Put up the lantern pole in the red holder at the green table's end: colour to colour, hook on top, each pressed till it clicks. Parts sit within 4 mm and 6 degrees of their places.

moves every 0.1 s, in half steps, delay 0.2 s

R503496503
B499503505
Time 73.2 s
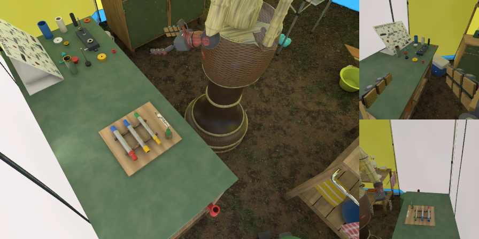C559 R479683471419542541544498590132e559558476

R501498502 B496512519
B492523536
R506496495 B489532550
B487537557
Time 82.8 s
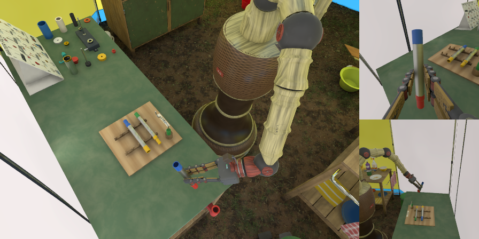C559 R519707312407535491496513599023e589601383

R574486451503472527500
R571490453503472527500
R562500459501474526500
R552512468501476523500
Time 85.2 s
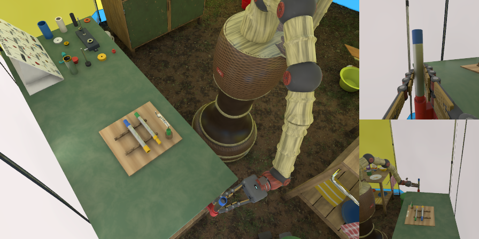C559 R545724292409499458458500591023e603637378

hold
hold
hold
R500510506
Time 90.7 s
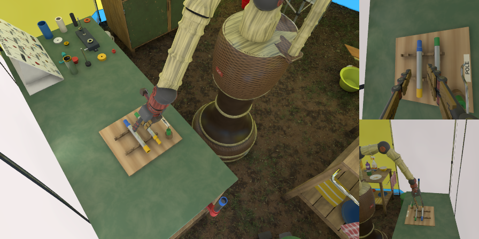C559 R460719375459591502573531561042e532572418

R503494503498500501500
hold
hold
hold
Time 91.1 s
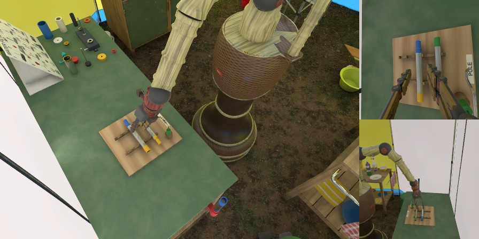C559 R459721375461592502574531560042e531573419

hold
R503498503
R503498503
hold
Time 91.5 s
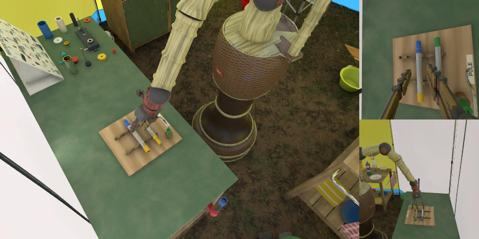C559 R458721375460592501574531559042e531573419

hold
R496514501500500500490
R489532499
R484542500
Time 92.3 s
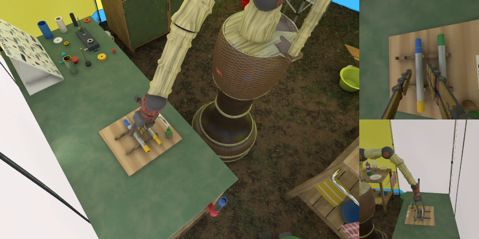C559 R454731374461592502574531560034e527582416

R493516504
R495510504
R500502503
hold
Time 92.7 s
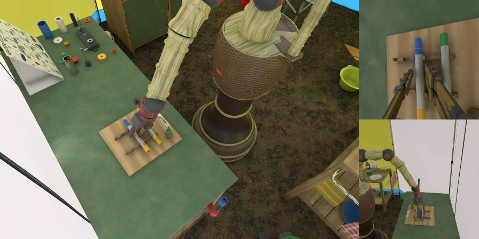C559 R453735375461592502574531559032e525586416

hold
R503496503500500500468
hold
hold
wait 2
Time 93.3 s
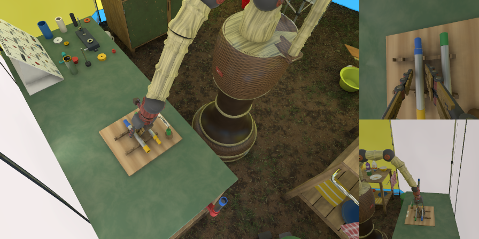C559 R453735375461592502574531560032e525586416

hold
hold
hold
hold
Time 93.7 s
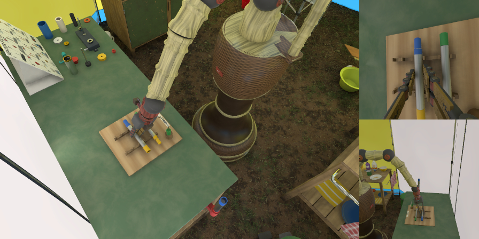C559 R453735375461592502574531560021e525586416

hold
hold
hold
R501472502497500500500
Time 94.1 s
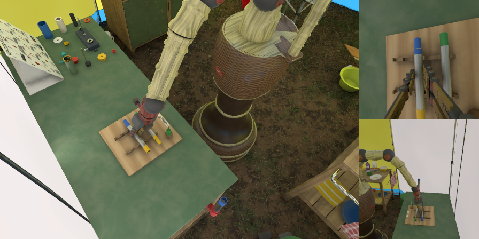C559 R453735375461592502574531560020e525586416

R504448499494500500500
R515434490484496500500
R528436478473494500500
R544438462466494498500
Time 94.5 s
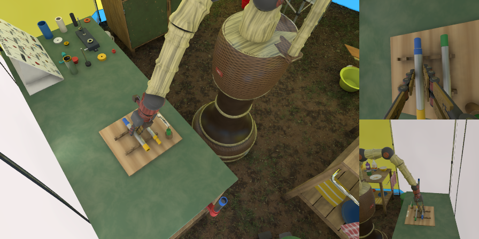C559 R454727373461592496573534559020e527578419

R557440450463494495500
R566446442462494496500
R571448438461492495500
R575448437461492492500
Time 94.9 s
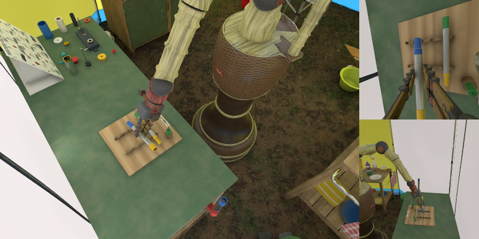C559 R465714363463588471572547551020e536568426

R575446434462494491500
R578446434464494489500
R578444434464494486500
R575442434464494484500
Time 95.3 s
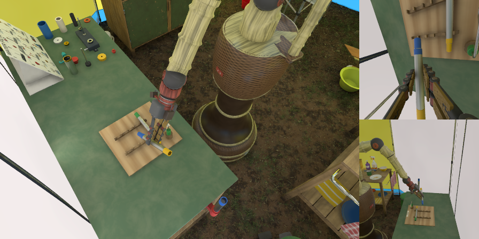C559 R481703348470579446573556540020e544562429

R577444433467494481500
R577444433469494480500
R577446433472494477500
R578446434473494476500
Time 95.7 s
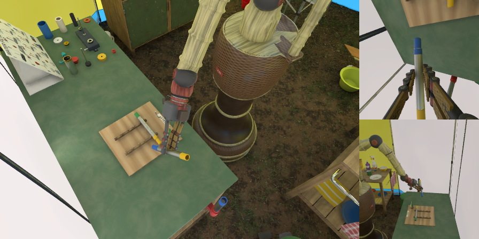C559 R497691334481567428579554530020e548557428

R579446433473494473500
R579446433476496470500
R578446431479494468500
R577444433481494466500
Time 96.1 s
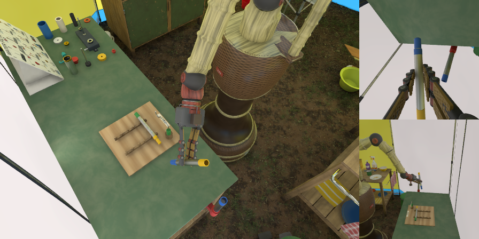C559 R514680319496555416587543523020e552555424

R574446435480494465500
R573450438481494463500
R569456442484492464500
R561468449484494466500
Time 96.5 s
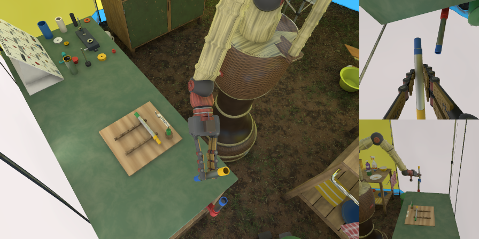C559 R530669304512542410595522523020e555555419

R551486458486494469500
R534508472489496475500
R518520487490498482500
R507516499494498490500
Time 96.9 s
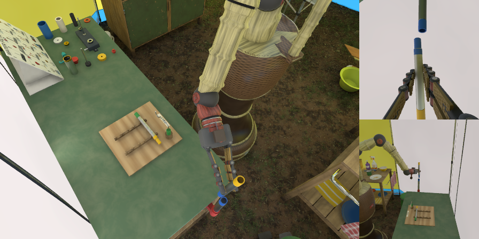C559 R541667295524530408597503526020e555561413

hold
hold
hold
R501496502
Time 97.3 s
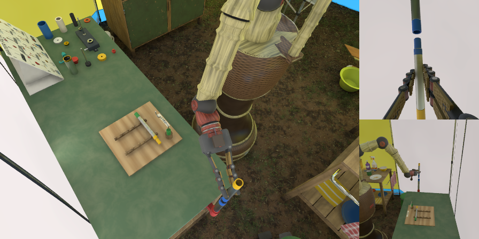C559 R542669294526526407596499526020e554564411

hold
hold
R501496502
hold
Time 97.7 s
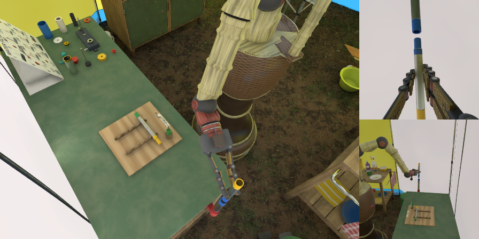C559 R542669294526526407596499526020e554564410

hold
hold
R500506506498500501500
R501518507497500503500
R501526507
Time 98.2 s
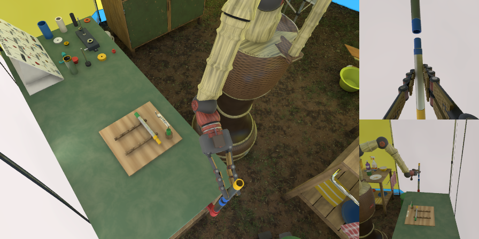C559 R542670294526526407596500526020e554565410

R501526504
R500524503
R501524504
R501524504
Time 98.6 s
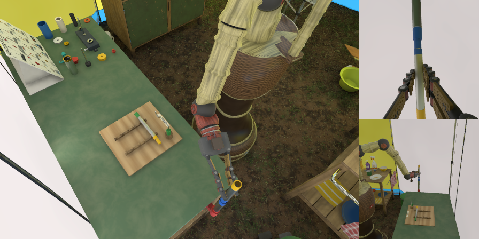C559 R542675294526525407596500527020e553568408

R501520504
R501518504
R501516504
R501516504
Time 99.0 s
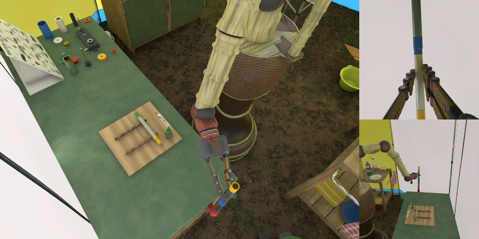C559 R542681294526525407596500526020e551573406

hold
hold
R501508504
R501498504
R501494504
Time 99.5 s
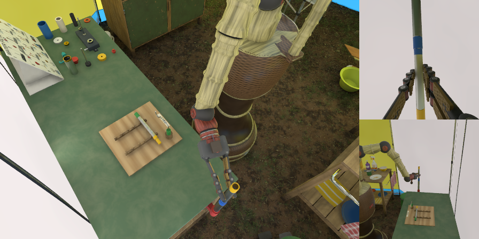C559 R542681294526524406596500527020e551574405

R501490504
hold
hold
R501490504500500500522
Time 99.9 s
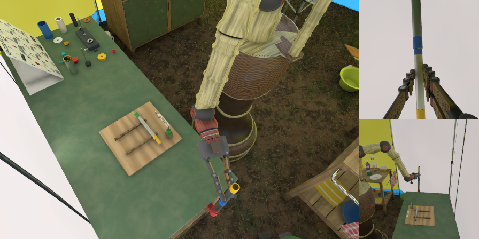C559 R542681294526525407596500526020e551573406

hold
hold
hold
hold
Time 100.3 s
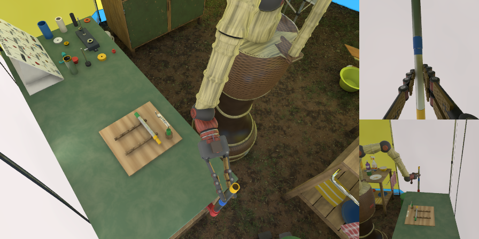C559 R542681294525525407596500526020e551573406

hold
hold
hold
hold
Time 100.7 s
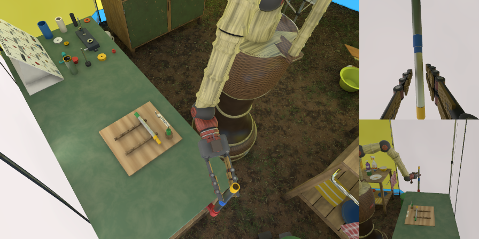C559 R542680294525525407596500526043e551573406

hold
hold
hold
R501496504
R501494507
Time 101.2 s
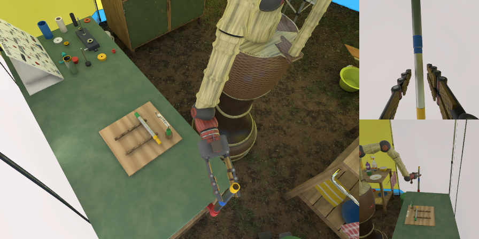C559 R542680294526525407596500526042e551573406

hold
R501496504
hold
hold
R496490525
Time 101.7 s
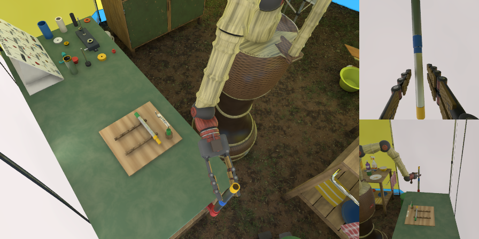C559 R542680295526525407596500526042e551572406

R489484547501500502500
R477482565504498505500
R468488573508496506500
R453502579512494508500
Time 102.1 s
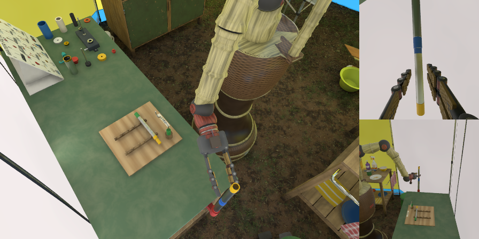C559 R540678301525526407596501526042e550568411

R438512581518494511500
R428522579519492513500
R426524579519492513500
R426528579519492513500
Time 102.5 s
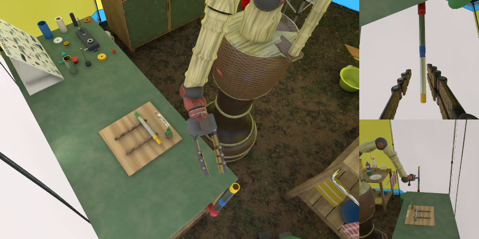C559 R531679316526535410595504530042e545564419

R426526579520492514500
R426526579520492514500
R426526579520494514500
R426528579520494514500
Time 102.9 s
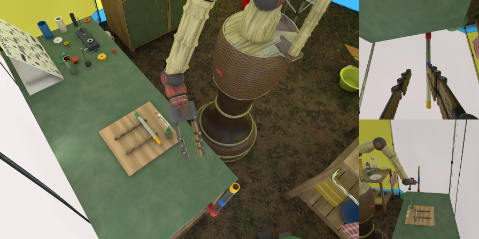C559 R512686334527552419592509537042e534561429

R424526577520492514500
R421526577519492513500
R420528576519494513500
R422528574520494514500
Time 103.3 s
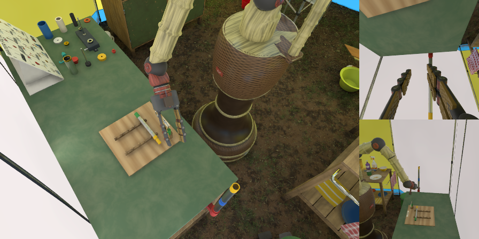C559 R498692349526564428589512543042e528561434

R423528576520492514500
R424530577520492514500
R431534582522494516500
R439540585522494516500
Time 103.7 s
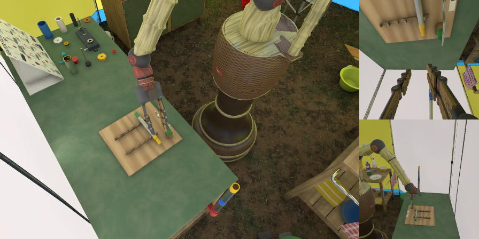C559 R481699365523575439586514550042e521563440

R448544586522492516500
R461554577522492516500
R472560562522492516500
R487556533518494511500
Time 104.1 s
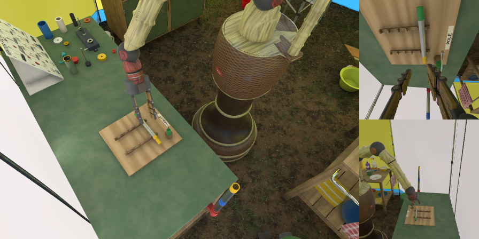C559 R468708382518586452581515557042e515566444

R497544508512496508500
R503526500
hold
hold
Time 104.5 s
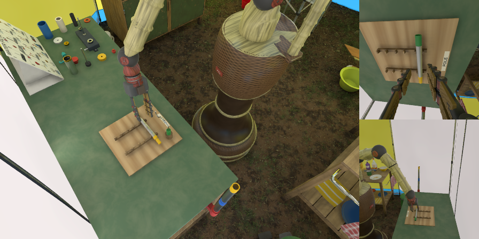C559 R464720390513592463577514562042e512572443

hold
R505514496500502500487
R505532488
R508542485
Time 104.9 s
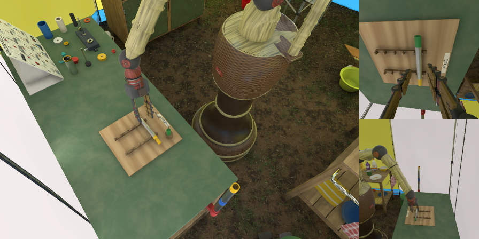C559 R464721390512593464577514562042e511573442

R507538486498500501500
R508530491
R506522492
R505518493
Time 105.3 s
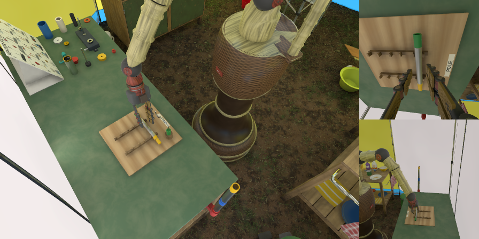C559 R465731387512593464578513562030e509580438

R505518493
R503510497
hold
hold
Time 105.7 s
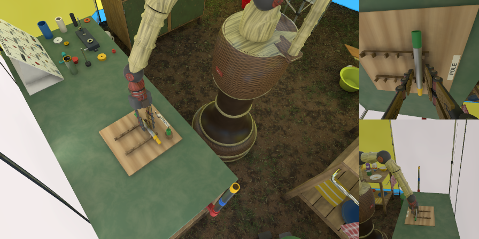C559 R466735385512593464577514562029e509583437

hold
R500496503500500500471
hold
hold
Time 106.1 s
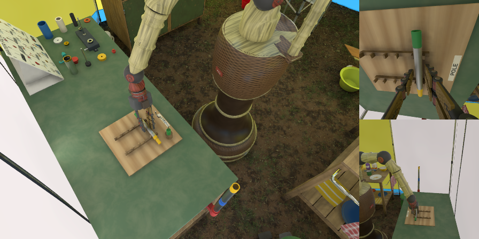C559 R466735385512593464578514562029e509583437

hold
hold
hold
hold
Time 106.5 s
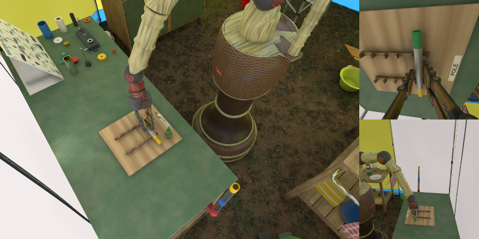C559 R466735385512593464577514562019e509583437

hold
hold
hold
R501472502498500501500
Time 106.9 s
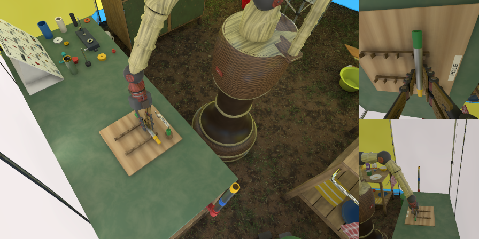C559 R466735385512593464577514562018e509583437

R503448500500500506500
R506430489499498517500
R513424475500496527500
R520420459501496534500
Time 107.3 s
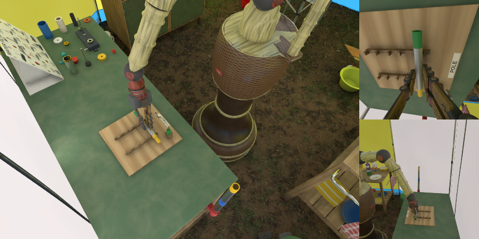C559 R466730384510593464577516561017e511578437

R524420449499494535500
R529422442498494537500
R531420441498494537500
R538420443501492537500
